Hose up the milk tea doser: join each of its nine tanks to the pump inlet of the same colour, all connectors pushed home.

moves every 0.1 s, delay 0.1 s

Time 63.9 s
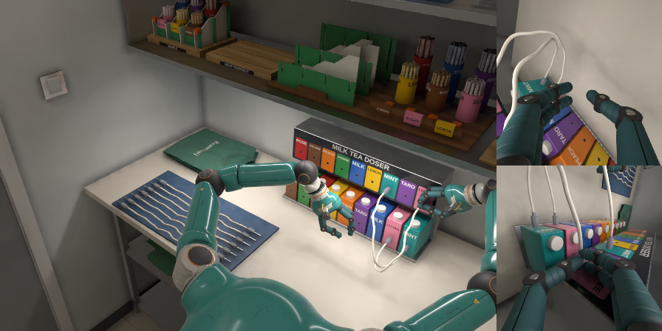C534 R639718515447566553445426538000t500495640i512509645m488512646e641704420 L577737507553583483417555509020t500519646i512482647m488482646e474706529

Rt500515492i500485493m500482492
hold
R497503500t500513493i500488494m500485493
R498502499t500507497i500493497m500490496e500497497
R500501499500500500500t500496502i500502500m500499499
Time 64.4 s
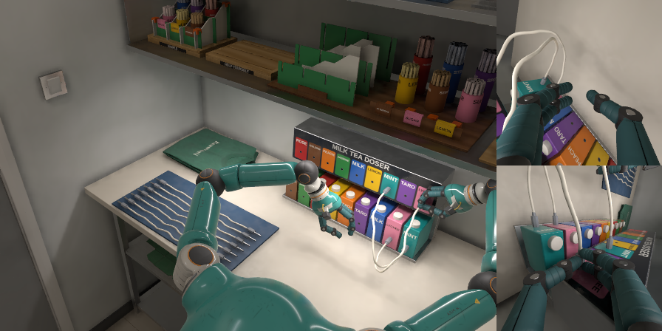C534 R639717515447566553445426538000t500494641i512508645m488511646e641703420 L577737507553583483417555509020t500519646i512482647m488482646e474706529

Rt500487504i500509502m500506501
R500501500t500486504i500511502m500508501
Rt500487503i500508502m500509502
R499500499t500495501m500505501 L499500501
R494498491t500499500m500501500 L494499504500498501500
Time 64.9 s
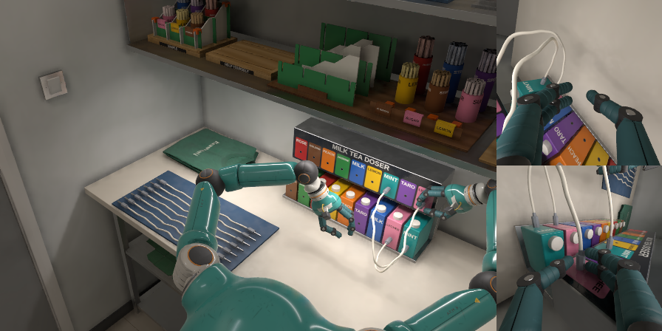C534 R639717515447566553445426538019t500481645i512517646m488517646e641702419 L577737507553583483417555509020t500519646i512482647m488482646e474706529

R488495483t500501500 L489498509500497502500
R481488476 L483497514500496503500e484494500
R474482473499500500500e509493469 L477497518499494504500e480491499
R464479474497503500500 L473495521500493505500
R455480479496506500500 L472494523500493505500
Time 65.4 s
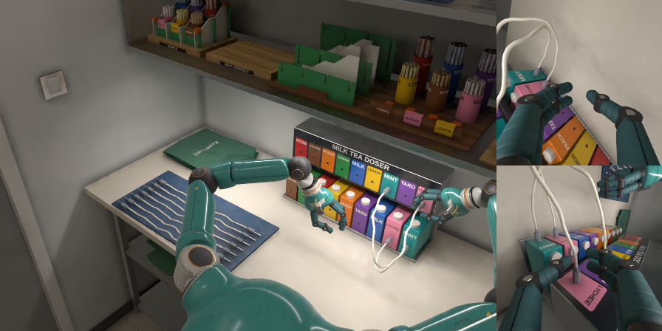C534 R631713505447567553445426539021t500481646i512518647m488518647e646702407 L570736514550585486414551503020t500519646i512482647m488482646e468704529

R449491485494509500500 L471498524500492506500
R447495491493511500500 L471496525500492506500
R446498494492513500500e496484501 L472495524500492505500
R446500496491514500500e493480510 L472496524500493505500
R450502499490515500500e491481518 L471496524500493506500
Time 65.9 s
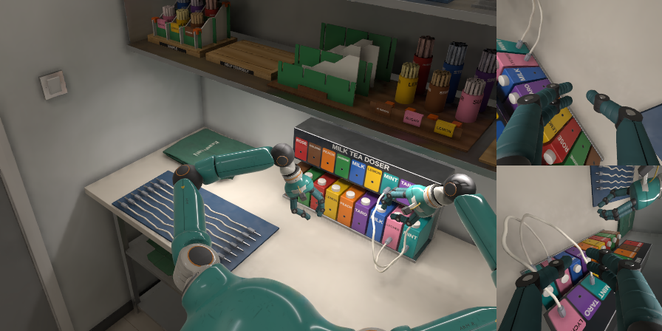C534 R604707497458573554453432556021t500481646i512518647m488518647e646694400 L554734527543590493410542490020t500519646i512482647m488482646e456700527

R456504501490516501500e489482522 L471496524500492506500
R464505503491516501500 L472496524500492505500
R469504504491516500500 L472495524500492505500
R474504504491517500500 L472495524500492506500
R477505505491517500500 L472496524500493506500
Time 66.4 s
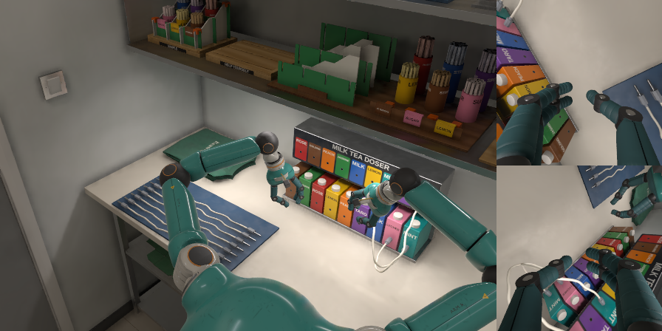C534 R581709498474583550473444578021t500481646i512518647m488518647e639684412 L538731540534594499409533476020t500519646i512482647m488482646e447698525

R480506507491516500500 L472496524500493505500e490493495
R482506508491516501500 L471496524500492505500
R485506508491517501500 L472495524500492505500
R487506508491517500500e478487522 L472496524500493506500
R488506509491516500500e477488521 L471496524500492506500
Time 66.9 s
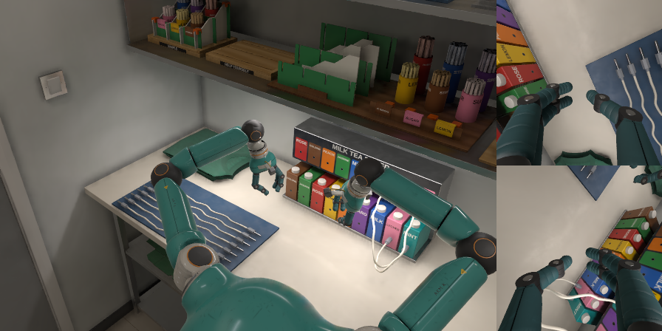C534 R570713501488591540501459591021t500481646i512518647m488518647e628677426 L521729554525597502410524463020t500519646i512482647m488482646e442695522

R489506509491516500500 L472496524500492505500
R490507509491516500500 L472496524500493505500
R491507509491516500500 L472495524500492506500
R492507509491516500500 L472496524500492506500
R492507510491517500500 L472496524501493505500
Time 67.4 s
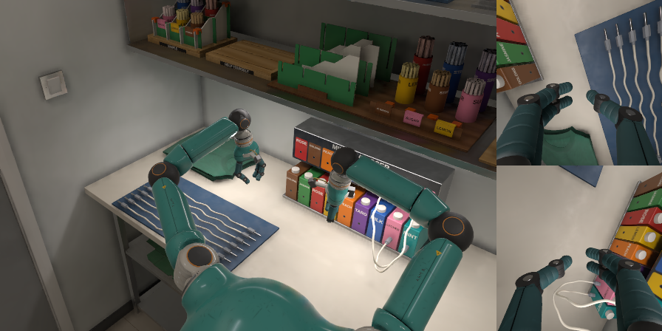C534 R565716506499597525529476592021t500481646i512518647m488518647e616673437 L505726567514599504415514450020t500519646i512482647m488482646e441694522

R492507510491516500500 L472496524501493505500
R491507509491516500500 L471496525500492506500
R492507510491516500500 L472496525500492506500
R492507510492516500500 L473496524500492506500e511494502
R493506508493514499500 L477497520500494505500
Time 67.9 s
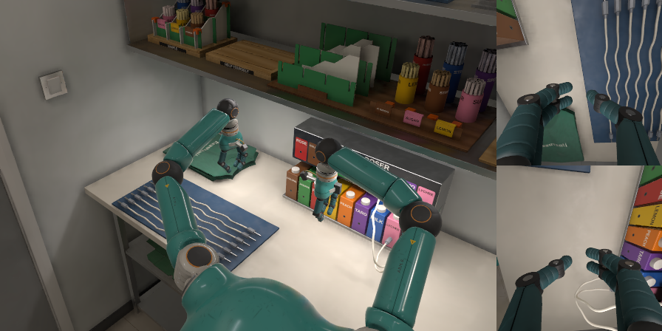C534 R560720510505600507557492582021t500481646i512518647m488518647e602674447 L489724580503600506422506438020t500519646i512482647m488482646e444694523

R495504506494511499500 L481497515501495504500
R496503504496507500500 L487498511501496503500
R497502503498505500500 L491498508
R499502502499503500500 L495499504500499501500
hold
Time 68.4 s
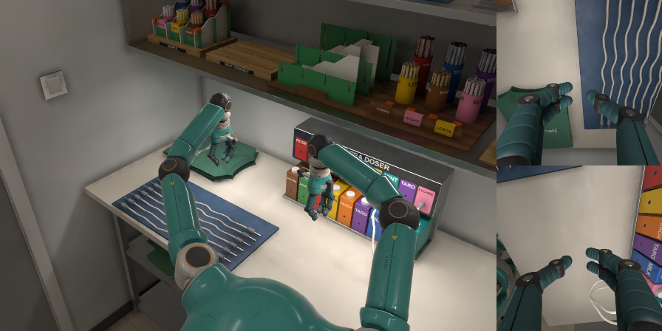C534 R558723513506600496572499570021t500481646i512518647m488518647e593676453 L479722588496600506427501431020t500519646i512482647m488482646e448692524

R500500500
hold
hold
B500503501
B500509503
L499501501 B501515506
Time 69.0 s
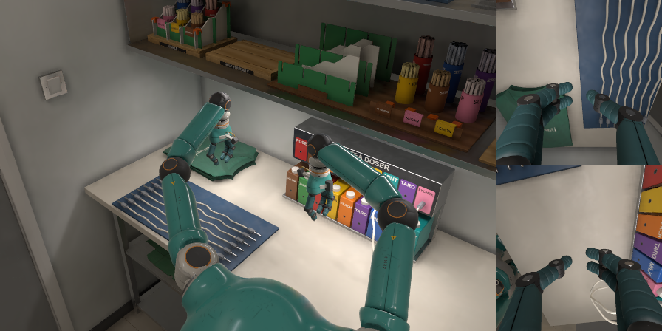C534 R557723514505600496572499569021t500481646i512518647m488518647e592676453 L479722589496600506428501431020t500519646i512482647m488482646e448692524

B501520508
B501525510
R500500500 B501529511
B501532513
B501534514
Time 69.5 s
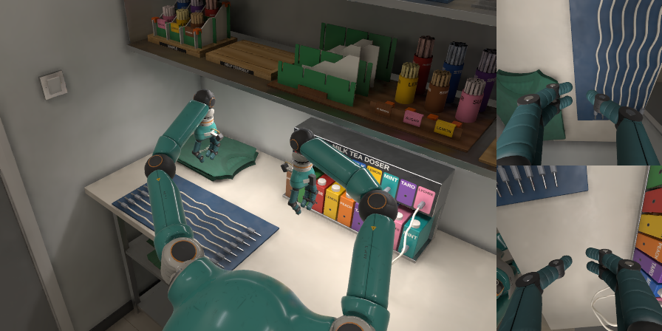C534 R544723522506600496570499572021t500481646i512518647m488518647e581676463 L463722594495600506430501429020t500519646i512482647m488482646e435692529

B502534514
B502534513
B501534513
B501532513
B501528512
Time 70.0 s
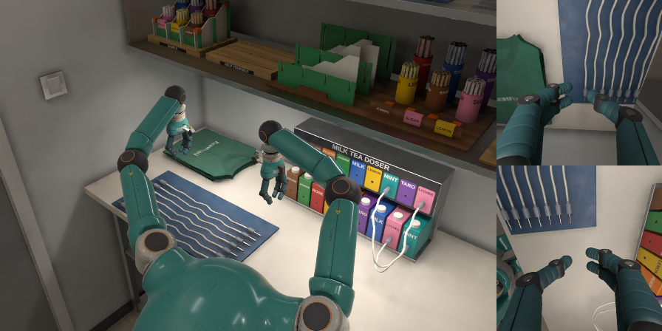C534 R522723535506600496566499575021t500481646i512518647m488518647e562676477 L437723603495600505434501425020t500519646i512482647m488482646e412692535

B501524510
B501520508
B501515505
B500509503
hold
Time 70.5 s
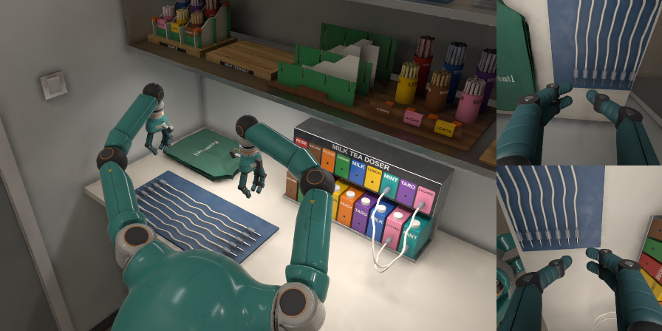C534 R506723542506600496563499577021t500481646i512518647m488518647e549676486 L419723608495600505437501423020t500519646i512482647m488482646e397692539

hold
hold
hold
hold
hold
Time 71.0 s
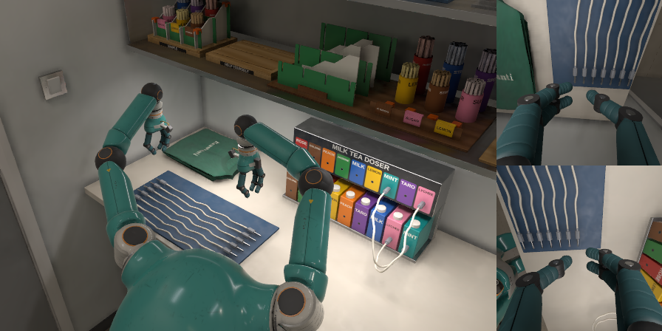C534 R506723543506600497563499577021t500481646i512518647m488518647e548676487 L419722608495600505437501423020t500519646i512482647m488482646e397692539

hold
R500509500 L502508503
R500519500 L503518506
R500530501 L504528509
R500537501 L505535509
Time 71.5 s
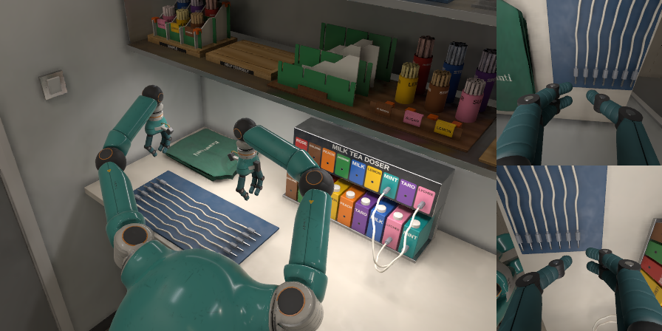C534 R505727542506600496563499578021t500481646i512518647m488518647e549678487 L419726609495600505437501423020t500519646i512482647m488482646e397693540

R500542501 L504541507
R500543501e506517505 L502542504
R499537500 L500536502
R499528500 L500527501
R500519500 L500519500
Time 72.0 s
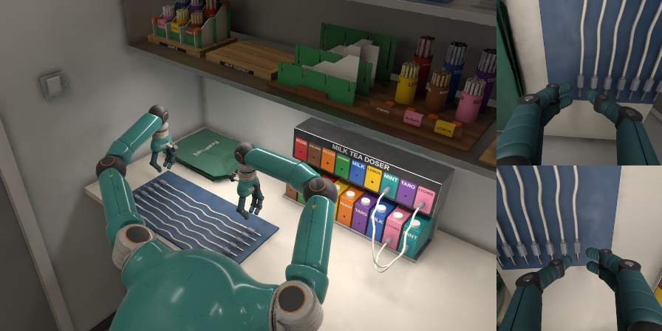C534 R505748543506600496563499578021t500481646i512518647m488518647e553688490 L421747612495600505437500423020t500519646i512482647m488482646e395702541

R500512500 L500512500
R500507500 L500507500
L500503500
R500501500
L500500500
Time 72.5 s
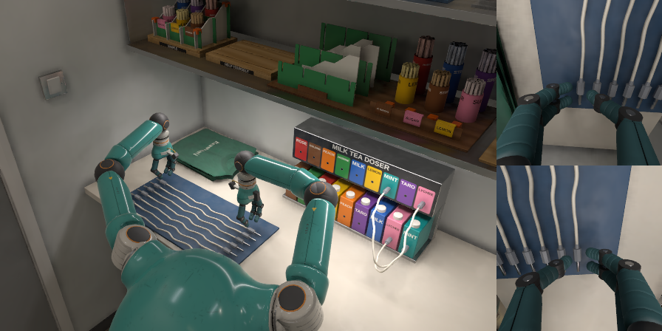C534 R505755543506600496563499578021t500481646i512518647m488518647e553691491 L421754612495600505437501423020t500519646i512482647m488482646e393704541

hold
hold
R500505500 L500508500
R500511499500501500500 L500516500
R500514499 L500517500
R500513500 L500512501e499501500
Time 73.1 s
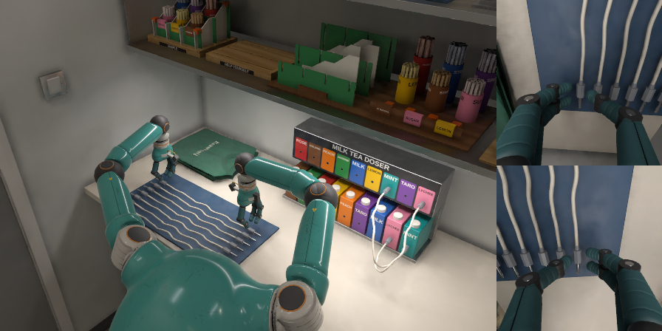C534 R505757543506600497564499577021t500481646i512518647m488518647e554692491 L421757612495600505437501423020t500519646i512482647m488482646e393706541

R500512500 L500511501
R501510500 L500509500
R501509501 L501510500
R501509501 L501509501
R500508500 L501506501
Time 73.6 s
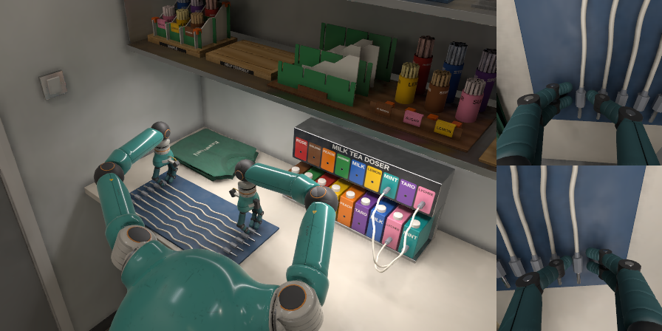C534 R505763543506600497564499577020t500481646i512517647m488518647e554696492 L421763612495600505437501423020t500519646i512482647m488482646e392707541

hold
L501506501500500500500
R501507501
hold
hold
Rt500506498i500495499m500495499 Lt500493498i500505499m500505499
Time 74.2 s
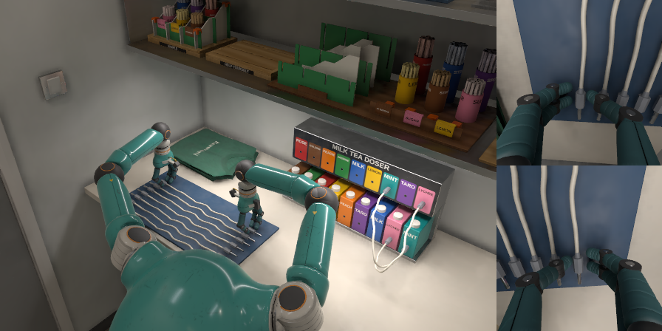C534 R505763543506600497564499577020t500481645i512518646m488518647e555696492 L421764612495600505437501423020t500519645i512482647m488482646e393708541

Rt500513495i500490497m500490497 Lt500487495i500510497m500510497
Rt500518493i500486495m500486495 Lt500482492i500514495m500513495
Lt500486494m500512495
Li500510497
Rt500512495m500488496
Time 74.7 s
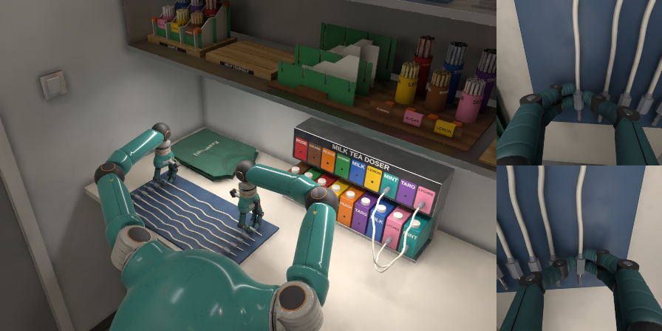C534 R506764543506600497564498577009t500488643i512513644m488515645e555696492 L421764612496600505437501423008t500512643i512488644m488486645e393708541

Ri500490497
Lm500512496
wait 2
R500497500500498500500e500495499 L499493500500503499500
R500487499501497500500e501489496 L499481500500506497500
R500474499503495500500e502482495 L499466500500508495500
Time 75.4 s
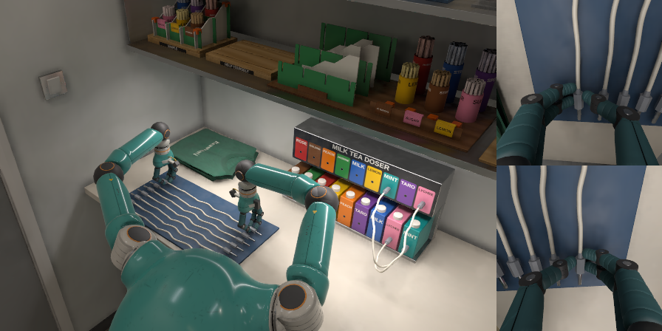C534 R506762543506600498562498578009t500488643i512512645m488514646e554695492 L421762612497600506434503425008t500512643i512488645m488486646e392707541

R500466498504493500500 L500459498500510494500
R500459499504493501500 L507454492501513492500
R501457499505492501500 L517455485501514491500
R503458496506490500500 L527464477501514492500
R506461493506489500500 L534473472501513492500
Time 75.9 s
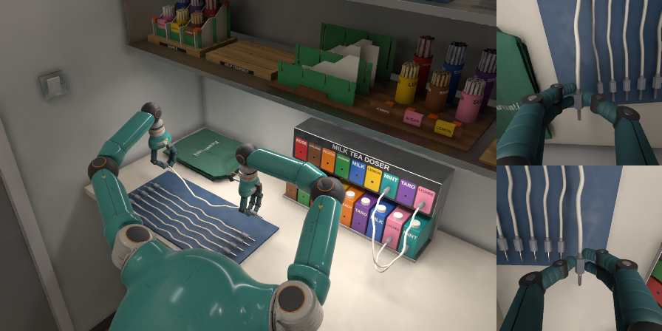C534 R506742543505600507551492585009t500488643i512512645m488514646e557685488 L426739608513599506421514441008t500512643i512488645m488486646e390700538

R509466490507488501500e519480482 L538480469501512492500
R512472488507487501500 L539485468500511493500
R514477486507487501500 L540488467500510493500e495496496
R515482485507487501500 L540489467501510493500e496494496
R515485484507487501500 L541491467500510493500
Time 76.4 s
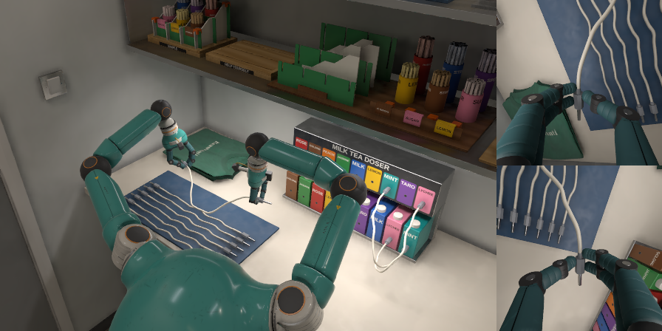C534 R512725537500598521530480593009t500488643i512512645m488514646e568676478 L448729590527596504412526460008t500512643i512488645m488486646e385697535

R516488482507487501500 L541492467500509493500
R517490482507487501500 L541493466500509493500
R518492482506487501500 L541493466500509493500
R518493482506487501500 L542493467500509494500t500486494i500510496m500512495
R518493482507487501500 L541493467501509494500e513500507
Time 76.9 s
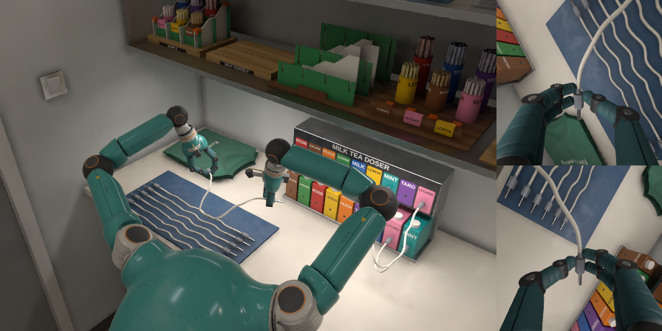C534 R521719527491594533506467594009t500488643i512512645m488514646e584676466 L471725572539592499411537476008t500513643i512488645m488486646e387697536

R519493481507487501500 L541493467501509493500e514499507
R518494481507487501500 L541493467500509493500e517499508
R518494482506487501500 L541493467500509494500e520500509
R518494482506487501500 L540494468501509494500e522500509
R515495485506489501500 L534494472501508495500
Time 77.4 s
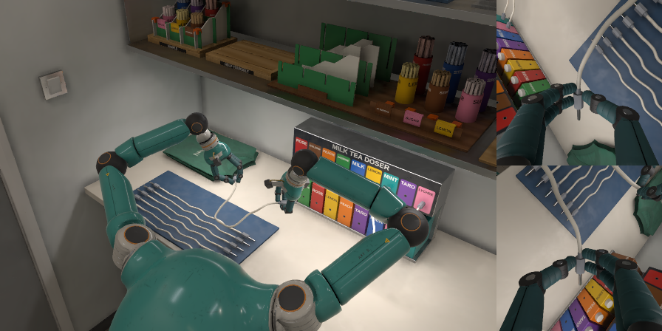C534 R531715517480588542484455588009t500488643i512512645m488514646e598680449 L494721553548587493413548492008t500512644i512488645m488486646e396697541

R512496488504491501500 L526495478500506496500
R508497491502494501500 L519497485500504496500
R505498494502496501500 L513498490500503497500
R503499497 L507499495
hold
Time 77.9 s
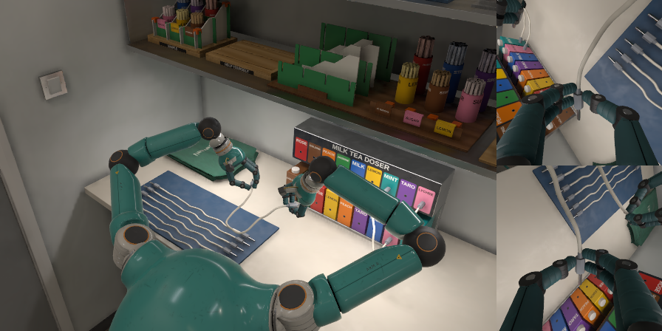C534 R536713512472585545474448581009t500488643i512512645m488514646e605684437 L506719544553584489416554500008t500512644i512488645m488486646e405697544

L500500500
hold
hold
B501495496
B502487489
B503479481
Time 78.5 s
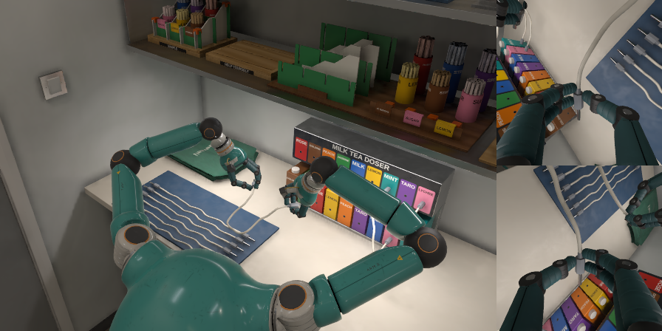C534 R537713511473585545474449582009t500488643i512512645m488514646e606684436 L508719543554584489416554501008t500512644i512489645m488486646e407697544

B503474476
B503471474
B503472475
B503476478
B503483484
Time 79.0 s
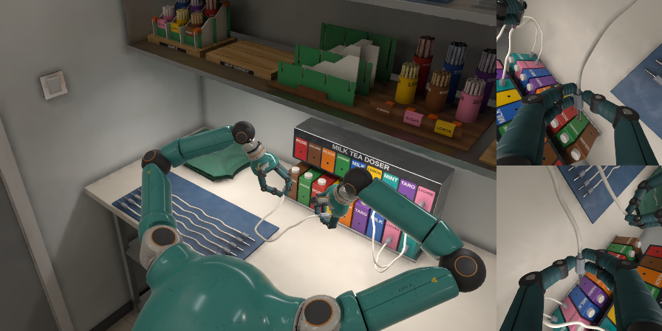C534 R560713499477585547482448584009t500488643i512512645m488514646e619684419 L534719534552584484416554509008t500512644i512489645m488486646e431697544

B502491492
R498500502500500499500
hold
hold
hold
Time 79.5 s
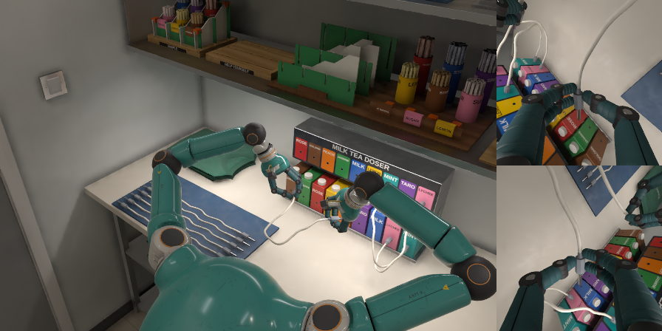C534 R565713496479585548483448584009t500488643i512512645m488514646e624684413 L539719532552584483416554511008t500512644i512489645m488486646e439697544

hold
hold
R499499500
hold
R500500500
hold
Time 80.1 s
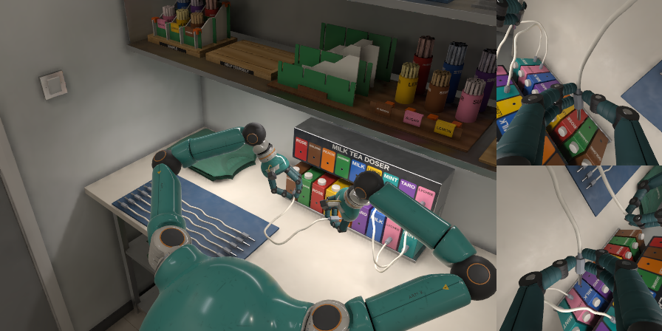C534 R565713496479585548483448584009t500488643i512512645m488514646e624684413 L539719531552584483416554511008t500512644i512489645m488486646e439697544

R502499498501499500500 L503502496500501499500
R504498494502496500500 L510506490500502498500
R508497488504493500500 L518512482500504497500
R512496484505491500500 L525517474500506497500
R515494483506489500500 L530520469500507496500
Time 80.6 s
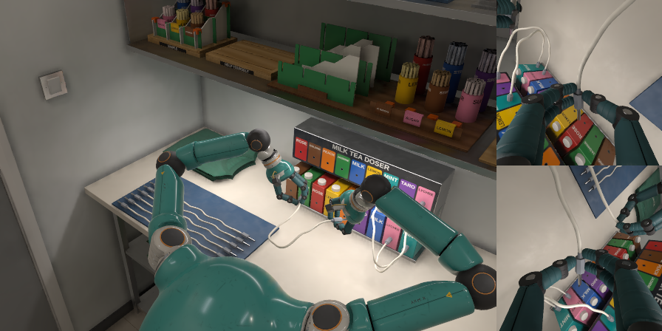C534 R567712493475583550477445580009t500488643i512512645m488514646e625685408 L545723526554582480419557514008t500512644i512489645m488486646e442699545

R517494483507487500500 L533522466500508494500
R520494488507486501500 L535523467500509494500e529514502
R524495496507486501500e499506476 L536525468500510494500e532515500
R528496507507487500500 L538527474500510493500
R532497519507487500500 L540530482501512491500
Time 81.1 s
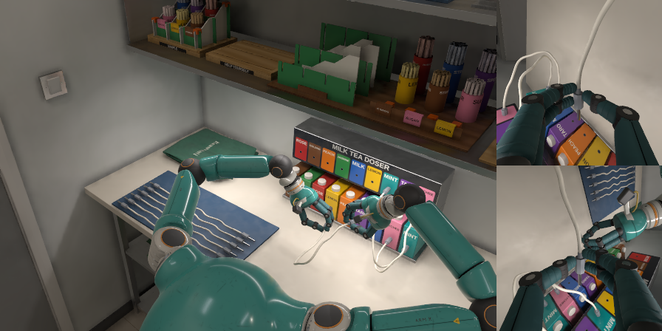C534 R578709487461576553460435564009t500488643i512512645m488514646e626690391 L564735507558576471429565528008t500512644i512489645m488486646e458707546

R533500528506488501500 L540533496501513491500
R532500532506490500500 L538533512500514491500
R528500531506492500500 L533530523500513491500
R525500528505494500500 L529525526501512492500
R521500523504495500500 L526518523501509494500
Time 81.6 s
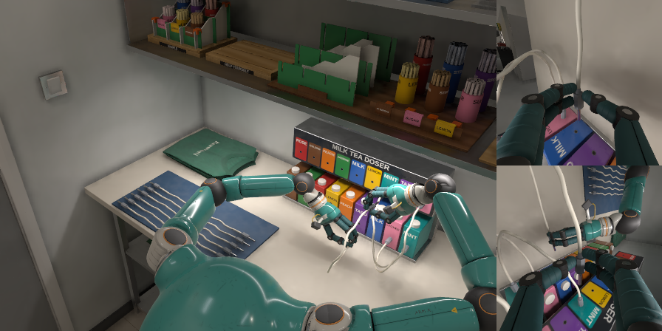C534 R595708503450569552450428547009t500488643i512512645m488514646e628695401 L584752511560567456449574543008t500512644i512489645m488486646e474725543

R517500519503496500500e500503521 L524511517501505496500
R513500515502497500500e499501515 L519506511501502498500
R509500510502498499500 L514501506
R506500506501498499500 L510500504
R503499504501499500500 L506499502
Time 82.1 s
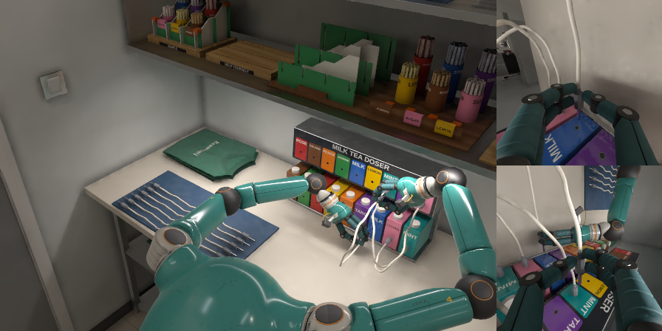C534 R603709511447567552446426541009t500488643i512512645m488514646e628697411 L595757517560564452456576548008t500512644i512489645m488486646e486730538

L503500501
hold
hold
hold
L503500503t500478488i500517492m500520491
L506499505t500471482i500523488m500525487
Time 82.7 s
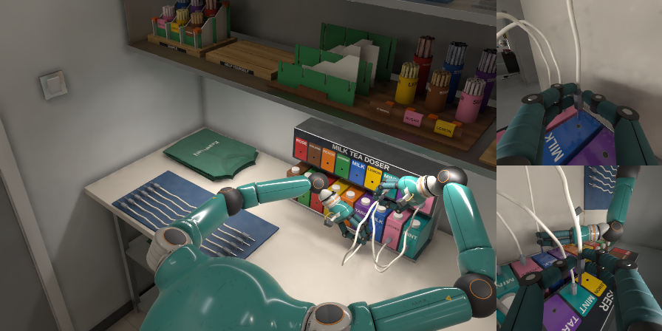C534 R603708512446567552446426540009t500488643i512512645m488514646e628697412 L596757518560564452456576548008t500512644i512489645m488486646e488729537

L507499505m500526487
L506500505t500471481i500523488
L505500505t500475486i500519491m500522490
L504499505t500480489i500515493m500518492
L504500504t500480490
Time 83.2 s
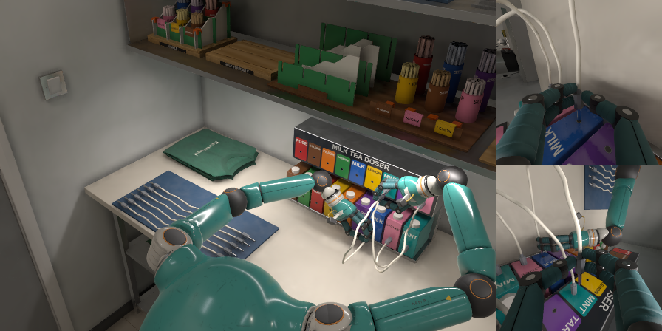C534 R603708512446567552446426540009t500488643i512512645m488514646e628697412 L600756521560564452456576548006t500511643i512489645m488486646e491729535

L503500503
hold
hold
hold
L505500505t500476486i500519491m500521490
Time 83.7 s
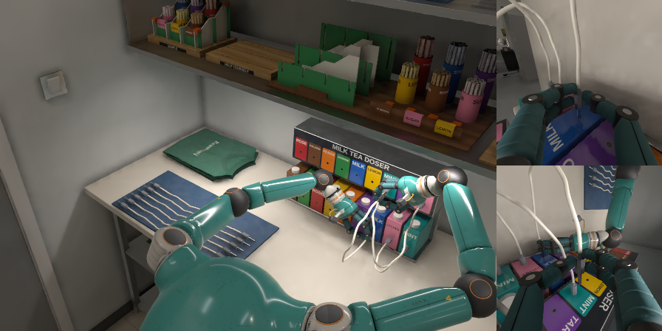C534 R603708512446567552446426540009t500488643i512512645m488514646e628697412 L601756522560564452456576548007t500512644i512489645m488486646e493728534

L509500510t500473484i500521490m500523489
L509501513501499499500t500471482i500523488m500525487
L509501514501498499500t500468478i500526486m500529485
Rt500514494i500490496m500487495 L510500516t500465474i500529483m500532482
L512500518t500464473i500530482m500533481
